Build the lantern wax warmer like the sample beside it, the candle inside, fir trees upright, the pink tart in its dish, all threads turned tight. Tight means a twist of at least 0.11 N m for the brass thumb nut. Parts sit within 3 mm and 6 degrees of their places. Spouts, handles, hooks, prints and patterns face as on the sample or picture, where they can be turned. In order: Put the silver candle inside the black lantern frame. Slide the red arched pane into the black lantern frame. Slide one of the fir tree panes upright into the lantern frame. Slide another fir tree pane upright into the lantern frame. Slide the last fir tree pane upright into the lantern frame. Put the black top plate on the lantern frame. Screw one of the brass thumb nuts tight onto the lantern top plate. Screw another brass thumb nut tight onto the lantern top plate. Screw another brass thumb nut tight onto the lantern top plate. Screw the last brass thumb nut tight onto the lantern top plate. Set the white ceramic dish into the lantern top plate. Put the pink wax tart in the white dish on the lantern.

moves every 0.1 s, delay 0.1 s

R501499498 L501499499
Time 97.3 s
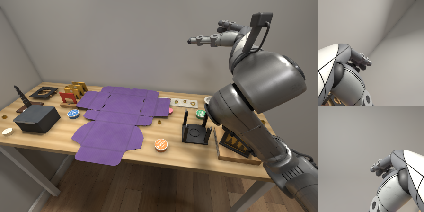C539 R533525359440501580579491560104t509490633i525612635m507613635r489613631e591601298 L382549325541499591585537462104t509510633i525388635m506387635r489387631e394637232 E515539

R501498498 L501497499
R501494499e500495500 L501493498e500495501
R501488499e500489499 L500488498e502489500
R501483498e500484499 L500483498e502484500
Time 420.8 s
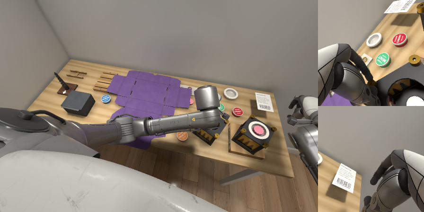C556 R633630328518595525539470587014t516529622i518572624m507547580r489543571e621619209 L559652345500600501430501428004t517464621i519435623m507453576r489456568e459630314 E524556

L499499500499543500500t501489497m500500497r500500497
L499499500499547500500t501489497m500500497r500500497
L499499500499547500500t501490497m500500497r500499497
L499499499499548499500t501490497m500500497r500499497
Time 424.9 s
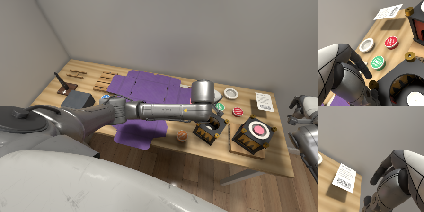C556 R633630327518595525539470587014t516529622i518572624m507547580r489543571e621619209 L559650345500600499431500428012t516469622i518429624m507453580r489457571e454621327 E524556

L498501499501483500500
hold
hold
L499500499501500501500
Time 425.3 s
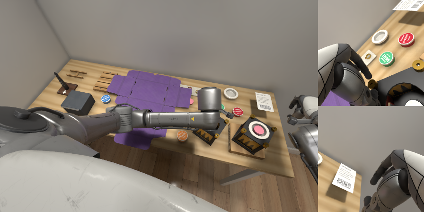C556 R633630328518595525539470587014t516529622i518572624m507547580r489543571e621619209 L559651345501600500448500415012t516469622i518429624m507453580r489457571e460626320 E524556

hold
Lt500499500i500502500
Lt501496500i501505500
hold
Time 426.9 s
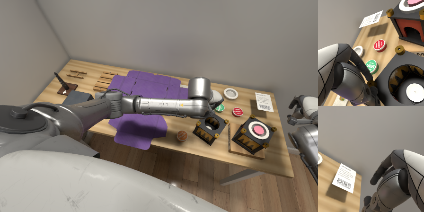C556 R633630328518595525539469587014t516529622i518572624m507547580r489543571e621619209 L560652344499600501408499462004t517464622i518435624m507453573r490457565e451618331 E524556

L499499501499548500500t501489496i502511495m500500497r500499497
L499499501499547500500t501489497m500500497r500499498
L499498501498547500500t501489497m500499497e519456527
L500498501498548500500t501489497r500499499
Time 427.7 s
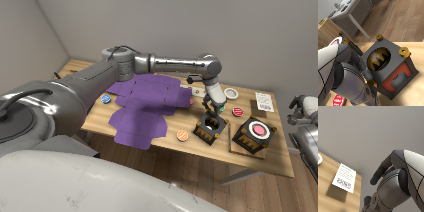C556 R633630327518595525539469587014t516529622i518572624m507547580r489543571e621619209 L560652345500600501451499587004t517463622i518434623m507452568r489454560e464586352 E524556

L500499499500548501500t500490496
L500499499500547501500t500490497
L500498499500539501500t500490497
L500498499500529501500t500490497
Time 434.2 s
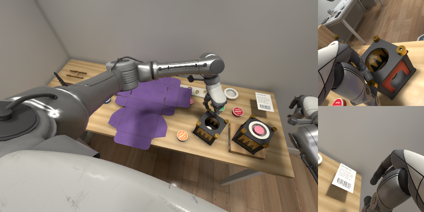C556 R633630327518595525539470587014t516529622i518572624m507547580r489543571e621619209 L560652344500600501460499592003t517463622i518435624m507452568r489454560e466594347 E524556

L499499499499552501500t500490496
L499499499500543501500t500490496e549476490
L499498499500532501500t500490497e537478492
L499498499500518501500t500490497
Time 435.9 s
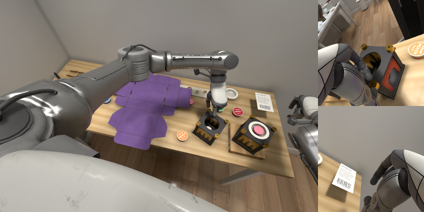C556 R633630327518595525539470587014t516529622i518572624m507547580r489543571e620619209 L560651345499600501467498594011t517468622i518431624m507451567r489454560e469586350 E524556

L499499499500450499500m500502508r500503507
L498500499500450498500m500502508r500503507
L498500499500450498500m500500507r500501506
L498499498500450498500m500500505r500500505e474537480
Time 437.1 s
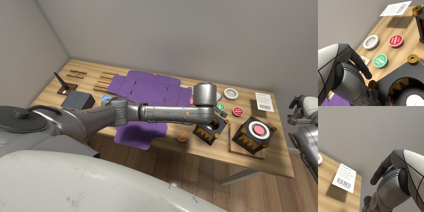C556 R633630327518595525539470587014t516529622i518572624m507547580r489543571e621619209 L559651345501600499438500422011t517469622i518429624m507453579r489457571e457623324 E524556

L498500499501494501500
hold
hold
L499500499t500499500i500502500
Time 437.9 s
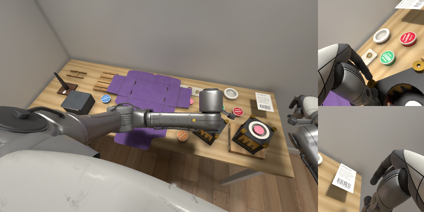C556 R633630327518595525539470587014t516529622i518572624m507547580r489543571e620619209 L559652344500600500450500413006t517466622i518432624m507453579r489457571e461625320 E524556

L498499499500502500500t500501500
L498499499500503500500t500496499i500505498r500500499
L499499500500506500500t501492497i502510495m500500497r500500497
L499499500500514500500t501489496i502513494
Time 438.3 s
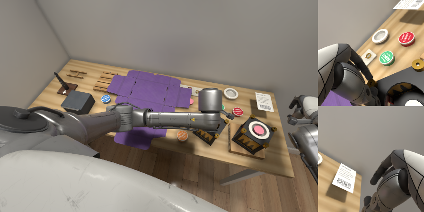C556 R633630327518595525539470587014t516529622i518572624m507547580r489543571e621619209 L559652344500600500447500415005t517464622i518433624m507453579r489457571e460625321 E524556

L499499499500522500500t501489496i502511495m500500496r500500497
L499499500500534500500t501489497m500500497r500500497e475479527
L499499500500544500500t501490497m500500497r500500497
L499499500499547499500t501489497m500500497r500500497
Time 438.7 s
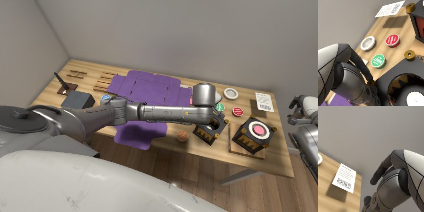C556 R633630327518595525539469587014t516529622i518572624m507547580r489543571e621619209 L559652345499600501422500437003t517463621i519435623m507453575r489457567e453620328 E524556

L499499500498548499500t501490497m500500497r500499497
L499498499499548500500t501490497m500500497r500499497
L499498500499548500500t501490497m500500497r500499497
L500499500499548500500t501490497m500500497r500499498e520455526
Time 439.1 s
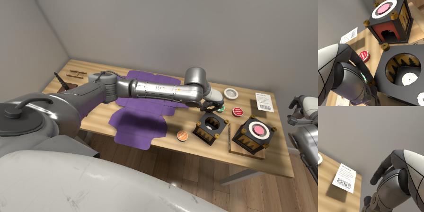C556 R633630327518595525539470587014t516529622i518572624m507547580r489543571e621619209 L559652344499600501400499504003t517463622i518435623m507453572r489456563e447602344 E524556

L499499500499548500500t501490497m500499498
L499498499499548500500t501490497m500499498r500498499
L500498499499549500500t501490497i502511496m500498499
L499499499499549501500t501490497
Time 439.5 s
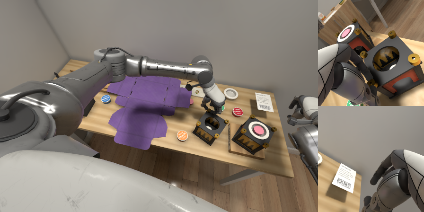C556 R633630327518595525539469587014t516529622i518572624m507547580r489543571e620619209 L560652345500600502428499569003t517463622i518434623m507452569r489455561e458587352 E524556

L499499498499549501500t501490496
L499499498499549501500t500490496
L499499498500547502500t501490496i502511495
L499498498501540502500t501490497
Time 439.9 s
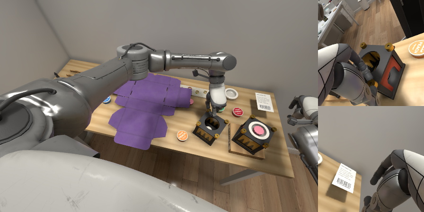C556 R633630327518595525539470587014t516529622i518572624m507547580r489543571e620619209 L560652344501600500494500600004t517463622i519434624m507451568r489454561e480582349 E524556

L498498499501530501500t501490497
L498498499500516501500t501490496
Lt501490496
L498499499t501490496
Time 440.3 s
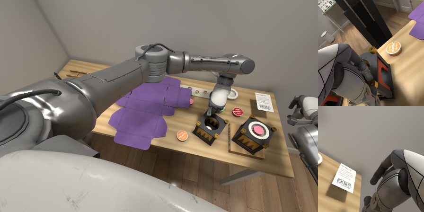C556 R633630327518595525539470587014t516529622i518572624m507547580r489543571e620619209 L559652344501600500537500593004t517463622i519434624m507451568r489454561e492579344 E524556

Lt501490496
Lt501490496
Lt501490496
Lt501489496
L497498499t501489496
Lt501489496
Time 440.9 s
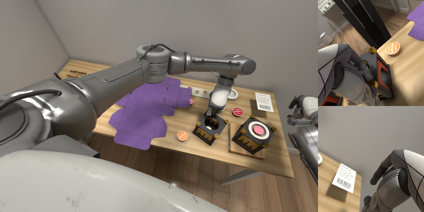C556 R633630327518595525539470587014t516529622i518572624m507547580r489543571e620619209 L559652344500600500538500593004t517463622i519435623m507451568r489454561e493579343 E524556

Lt501489496
Lt501489496
Lt501489496
Lt500495498i501505498
Lt500500499i500501500
L498498499500496500500t500501500i500499500
L498497499500490500500
L498496499500478499500t500501500i500499499e483501510
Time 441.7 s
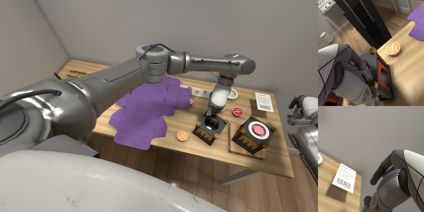C556 R633630327518595525539470587014t516529622i518572624m507547580r489543571e620619209 L559652344500600500535500594006t517465622i518434624m507451568r489454561e492580344 E524556

L498496500500463499500i500499500
L498497500500453499500t499503500i499496500
L498498500500450499500m500501504r500502504
L498498500500450499500m500501506r500503507e449510509
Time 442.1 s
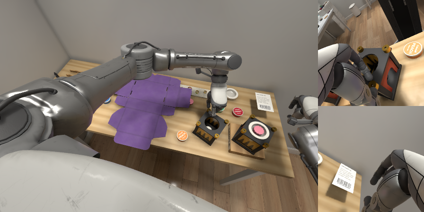C556 R633630327518595525539470587014t516529622i518572624m507547580r489543571e620619209 L559651344499600501486499599008t517466622i518432624m507451568r489454561e477582349 E524556

L498498500500450499500t500502500m500500506r500503507
L498499500500450498500m500500507r500501506
L498500499500450498500m499501506r500500504
L498499498500450498500
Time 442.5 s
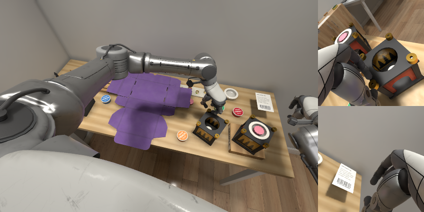C556 R633630327518595525539470587014t516529622i518572624m507547580r489543571e620619209 L559651345498600501422498562012t517469622i518430624m507452575r489457568e456586353 E524556

L499498498500451498500m500500502e477542478
L499499498501450498500m500500501r500500501
L499500498501449498500m500500501
L499499498501449499500
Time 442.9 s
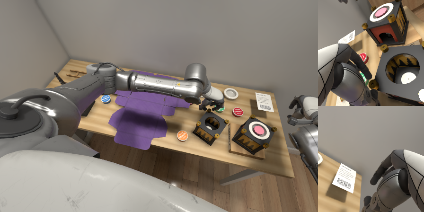C556 R633630327518595525539470587014t516529622i518572624m507547580r489543571e621619209 L559650344499600499400498492012t516469622i518429624m507453579r489457571e447601345 E524556

L499500499501449500500
L499501499502455500500
L499502498502464500500
L499503498502476500500
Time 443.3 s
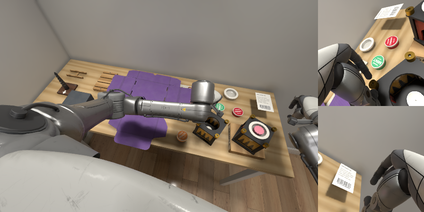C556 R633630327518595525539470587014t516529622i518572624m507547580r489543571e621619209 L559651344500600499431499427012t516469622i518429624m507453580r489457571e454619329 E524556

L499501499501489501500
hold
hold
hold
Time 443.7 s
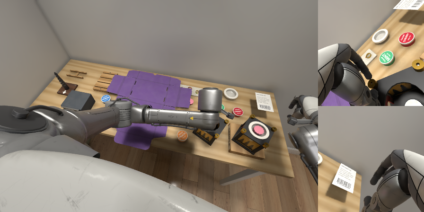C556 R633630327518595525539470587014t516529622i518572624m507547580r489543571e620619209 L559651344500600500449500414012t516469622i518429624m507453580r489457571e459623324 E524556

hold
hold
L499500500
hold
L499499500
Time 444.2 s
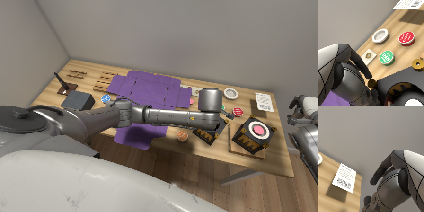C556 R633630327518595525539470587014t516529622i518572624m507547580r489543571e620619209 L559652344500600500449500414012t516469622i518429624m507453580r489457571e459623324 E524556

hold
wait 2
L499499499e504510486
Le510522468
Le514525459
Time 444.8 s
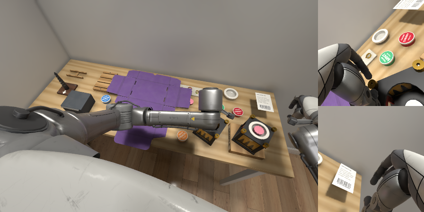C556 R633630327518595525539470587014t516529622i518572624m507547580r489543571e621619209 L559651344500600500448500414012t516469622i518429624m507453580r489457571e460624322 E524556

Le516522457
Le518519456
Le515512468
hold
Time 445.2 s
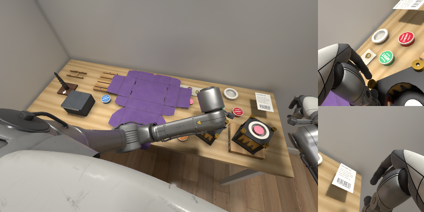C556 R633630328518595525539470587014t516529622i518572624m507547580r489543571e620619209 L559652344500600499448499414012t516469622i518429624m507453580r489457571e466634303 E524556

hold
L499500500t500499500i500501500
L500500499t501496500i501505500e497497508
Le495496512
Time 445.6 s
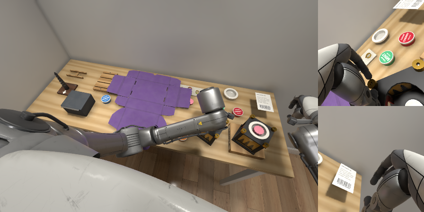C556 R633630328518595525539470587014t516529622i518572624m507547580r489543571e620619209 L559652344500600500448500414010t517468622i518430624m507453580r489457571e468635301 E524556

L499499500t501496500i501505500e495496512
L499500500500501499500t501496501i499500500e495496511
L499499500500502499500t501496501e495496511
L498499499500503500500t500499500i500503499e494495512
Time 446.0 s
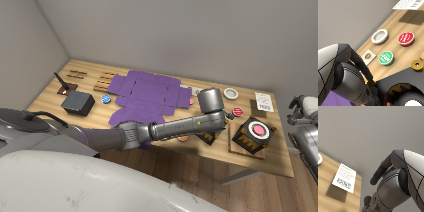C556 R633630328518595525539470587014t516529622i518572624m507547580r489543571e620619209 L559652344500600500448500415006t517465622i518432624m507453580r489457571e466634305 E524556

L499499499500506500500t500496498i501507497m500500498r500500498e491493516
L499499501500514500500t500492496i502512495m500500496r500500497e485490523
L499499500500522500500t501490496i503513494r500500497
L498499500499533500500t501489496i502511495m500500497r500500497
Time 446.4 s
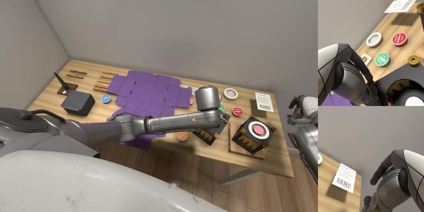C556 R633630328518595525539470587014t516529622i518572624m507547580r489543571e620619209 L559652344499600501435500424004t517464622i519435623m507453577r489457569e461631312 E524556

L498499501499543500500t501489497i502510496m500500497r500500497e471475539
L499498501499548499500t501489497m500500497r500500497
L499498501499549499500t501489497m500500497r500500497
L499499501499548499500t501489496m500500497r500499497
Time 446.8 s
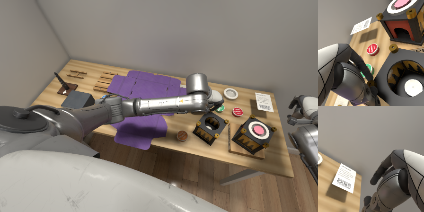C556 R633630328518595525539469587014t516529622i518572624m507547580r489543571e621619209 L560652344499600501402499478003t517464622i519435623m507453573r489457566e451621327 E524556

L500499501499548499500
L500499501499548499500t501489496m500500497r500499497e516460531
L500498501499548500500
L500498501499548500500
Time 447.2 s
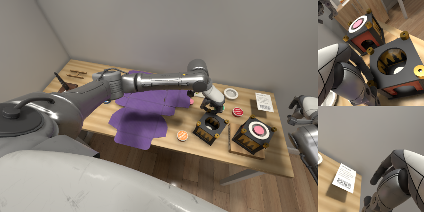C556 R633630327518595525539469587014t516529622i518572624m507547580r489543571e621619209 L560652344500600501413499549003t517464622i520435623m507453570r489455562e452603343 E524556

L501498500499548500500t501489497m500499498r500499499
L501498500500548500500
L501498499500549500500
L501499499500549500500
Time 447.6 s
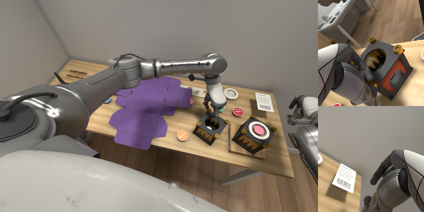C556 R633630327518595525539469587014t516529622i518572624m507547580r489543571e621619209 L560652344500600501467499594003t517463622i520435624m507452568r489454561e469592348 E524556

L501499499500547501500e555478489
L500498498500539501500
L500498498500529501500e534485490
L500498498500516501500
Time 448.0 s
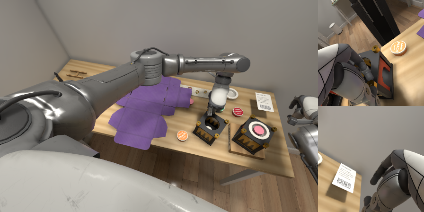C556 R633630327518595525539470587014t516529622i518572624m507547580r489543571e620619209 L559652344500600500529500596003t517463622i520435624m507452568r489454561e488584344 E524556

L500498498500506500500
hold
L500499498
Lt502492497i501508496m500499500r500499500
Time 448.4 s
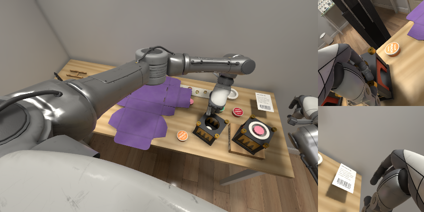C556 R633630327518595525539470587014t516529622i518572624m507547580r489543571e620619209 L559652344500600500538500592003t517463622i520435624m507452568r489454561e492581343 E524556

Lt500497499i500503499m500499500
L500499498500498500500t500501500i500499500m500501500r500501500
L500498498500492500500m500501500r500501500
L500497498500485500500t500501500i500499500
L500496498500471500500t500501500e474505509
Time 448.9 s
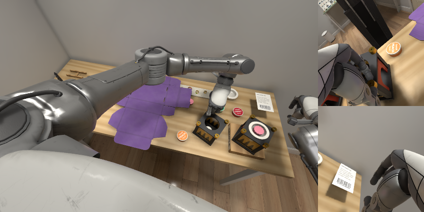C556 R633630327518595525539470587014t516529622i518572624m507547580r489543571e620619209 L559652344500600500533500594006t517464622i519433624m507452568r489455561e491582343 E524556

L499496500500457499500t500503500i500497500e458509514
L498497500500451499500t500504500e448514512
L497498500500449499500i499497500m500501505r500501504
L498499500500449499500m500501506r500501506
